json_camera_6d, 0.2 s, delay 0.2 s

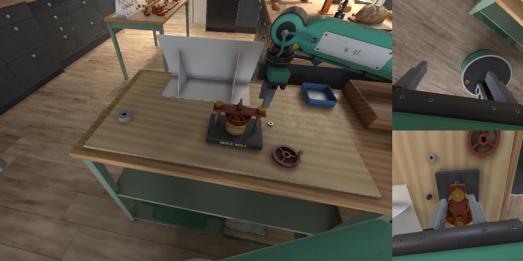R 216 -98 569, 0 69 72, -8 72 -69, 39. L -490 83 383, 0 69 72, 98 -15 15, 110. Base. Camera 526, 0 -69 -72
{"right": {"position": [0.216, -0.098, 0.569], "rotation": [0.997, 0.061, -0.055, -0.082, 0.719, -0.691], "gripper": 0.039}, "left": {"position": [-0.490, 0.083, 0.383], "rotation": [-0.210, -0.705, 0.678, 0.978, -0.150, 0.146], "gripper": 0.110}, "base": [0.000, 0.000, 0.000]}

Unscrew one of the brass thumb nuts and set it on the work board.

{"right": {"position": [0.216, -0.079, 0.587], "rotation": [0.997, 0.060, -0.055, -0.081, 0.718, -0.691], "gripper": 0.039}, "left": {"position": [-0.489, 0.083, 0.383], "rotation": [-0.209, -0.706, 0.677, 0.978, -0.150, 0.146], "gripper": 0.110}, "base": [0.000, 0.000, 0.000]}
